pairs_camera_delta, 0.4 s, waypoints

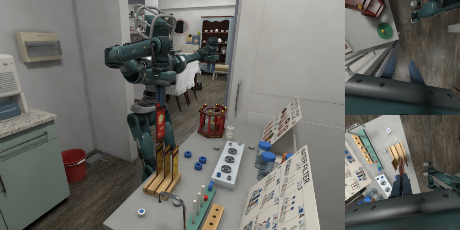R -46 -49 781, -2 93 36, -83 -21 52, 4. L 290 -334 1534, -1 93 37, -55 -31 78, 36. Base. Camera 1436, 1 -93 -37

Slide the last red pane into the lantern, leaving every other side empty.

R: position x=+93 y=-45 z=+116 rotation rx=+0.1 ry=+14.5 rz=+5.4 grip=-4 | L: position x=+0 y=+0 z=+0 | base forward=+0 left=+0 turn_left=+0.0
